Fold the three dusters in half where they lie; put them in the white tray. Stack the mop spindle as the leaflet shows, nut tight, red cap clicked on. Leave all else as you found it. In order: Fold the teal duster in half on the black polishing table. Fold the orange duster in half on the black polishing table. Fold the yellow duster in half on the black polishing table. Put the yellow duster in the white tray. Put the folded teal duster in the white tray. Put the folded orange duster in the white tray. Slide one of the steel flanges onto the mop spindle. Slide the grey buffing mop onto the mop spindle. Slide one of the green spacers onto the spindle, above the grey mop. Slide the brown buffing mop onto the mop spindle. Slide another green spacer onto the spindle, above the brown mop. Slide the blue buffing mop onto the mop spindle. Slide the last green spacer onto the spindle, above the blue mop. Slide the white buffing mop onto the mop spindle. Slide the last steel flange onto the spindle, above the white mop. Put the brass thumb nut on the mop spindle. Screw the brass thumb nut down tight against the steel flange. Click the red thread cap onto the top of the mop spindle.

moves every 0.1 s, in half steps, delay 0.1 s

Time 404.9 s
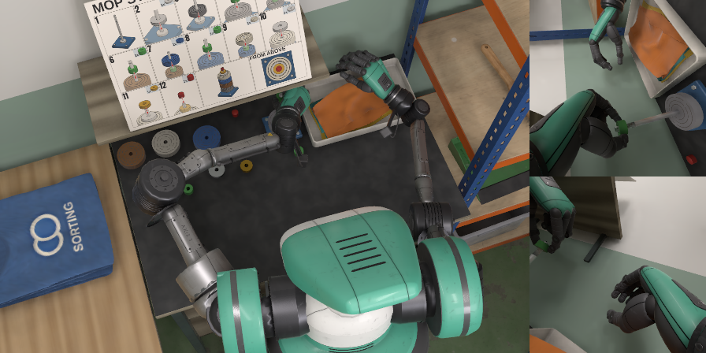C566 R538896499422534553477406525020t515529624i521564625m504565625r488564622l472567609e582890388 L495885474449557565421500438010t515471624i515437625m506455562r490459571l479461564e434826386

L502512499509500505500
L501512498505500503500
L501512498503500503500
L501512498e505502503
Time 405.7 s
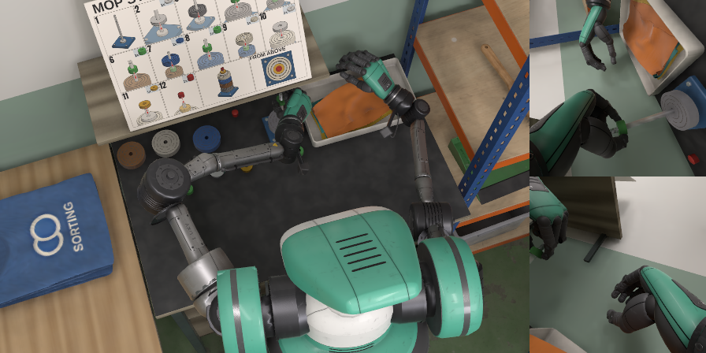C566 R538896499422534553477406525020t515529624i521564625m504565625r488564622l472567609e582890388 L495890474447550568421500439010t514471624i515437625m506455562r490459571l479461564e435829388

L500510500
L500510500
L500510500
L500512500
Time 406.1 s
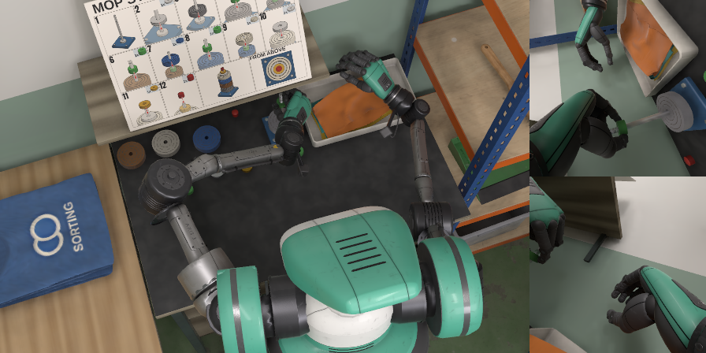C566 R538896499422534553477406525020t515529624i521564625m504565625r488564622l472567609e582890388 L495893474447551568421500439010t514471624i515437625m506455562r490459571l479461564e436830388

L500512500
L500510500
L501510498
L501512498
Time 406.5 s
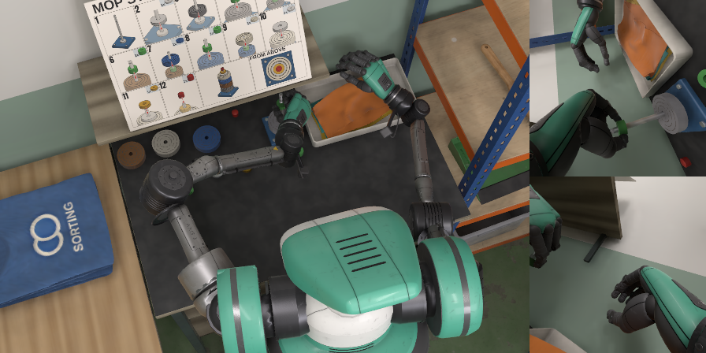C566 R538896499422534553477406525020t515529624i521564625m504565625r488564622l472567609e582890388 L495895474447551568421500439010t514471624i515437625m506455562r490459571l479461564e436832389

L500512500
L500510500
L500510500
L500508500
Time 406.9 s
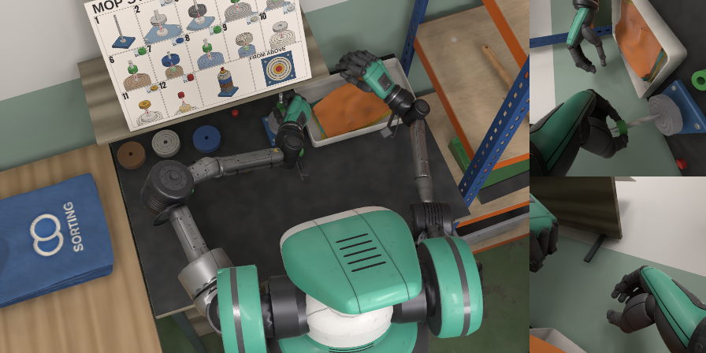C566 R538896499422534553477406525020t515529624i521564625m504565625r488564622l472567609e582890388 L495898474447551568421500439010t514471624i515437625m506455562r490459571l479461564e436834389

hold
hold
L501510498
L501522498
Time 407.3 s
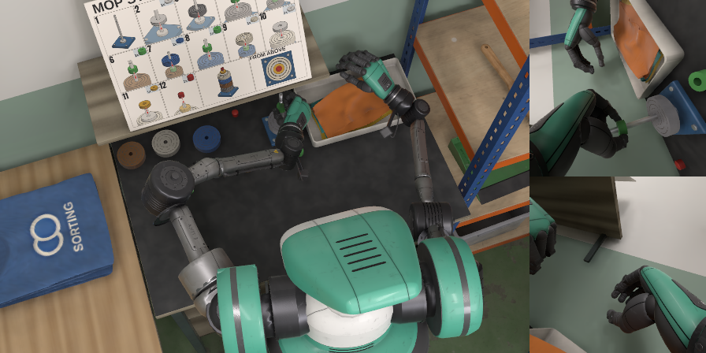C566 R538896499422534553477406525020t515529624i521564625m504565625r488564622l472567609e582890388 L495899474447551568421500439010t514471624i515437625m506455562r490459571l479461564e436834389

L500534500e507516504
L500536500e507518504
L500538500e509520505
L500538500
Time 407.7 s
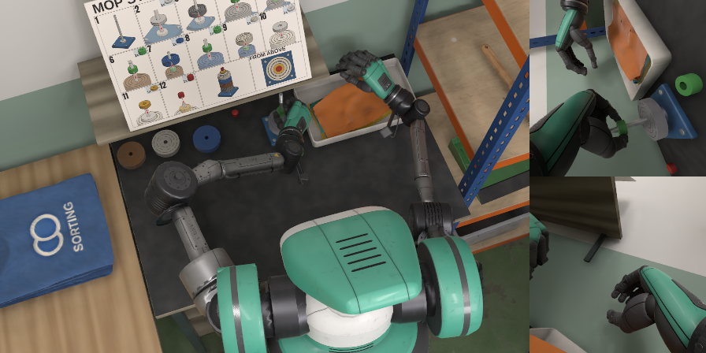C566 R538896499422534553477406525020t515529624i521564625m504565625r488564622l472567609e582889389 L495906474447551568421500439010t514471624i515437625m506455562r490459571l479461564e438839390

L500534500
L501528498
L501516498
hold
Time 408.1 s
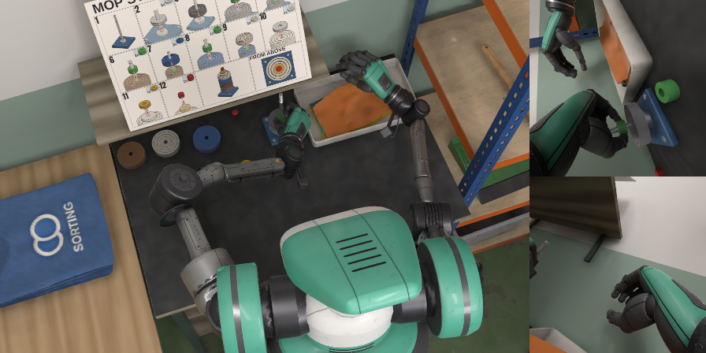C566 R538896499422534553476406525020t515529624i521564625m504565625r488564622l472567609e582889389 L495913474447551568421500439010t514471624i515437625m506455562r490459571l479461564e439842390

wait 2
L500500500
L500504500
L500508500
L500510500
